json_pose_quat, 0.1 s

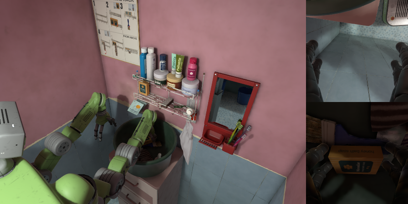R 727 -114 1075, 6 16 -99, -80 60 5, 96, tips 19 -56 147, 18 56 147, -18 55 147, -18 -56 147. L 595 108 1202, 1 -1 -100, -100 8 -1, 126, tips 18 74 147, 18 -74 147, -18 -74 147, -18 74 147. Base. Camera -88 -542 2055, 75 34 -57, 41 -91 -1
{"right": {"position": [0.727, -0.114, 1.075], "rotation": [0.060, -0.445, 0.892, 0.058], "gripper": 0.096, "thumb": [0.019, -0.056, 0.147], "index": [0.018, 0.056, 0.147], "middle": [-0.018, 0.055, 0.147], "ring": [-0.018, -0.056, 0.147]}, "left": {"position": [0.595, 0.108, 1.202], "rotation": [0.000, -0.678, 0.735, -0.010], "gripper": 0.126, "thumb": [0.018, 0.074, 0.147], "index": [0.018, -0.074, 0.147], "middle": [-0.018, -0.074, 0.147], "ring": [-0.018, 0.074, 0.147]}, "base": [0.000, 0.000, 0.000]}

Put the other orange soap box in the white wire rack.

{"right": {"rotation": [0.062, -0.445, 0.892, 0.058], "index": [0.018, 0.055, 0.147], "ring": [-0.018, -0.055, 0.146]}, "left": {"position": [0.595, 0.109, 1.202]}}
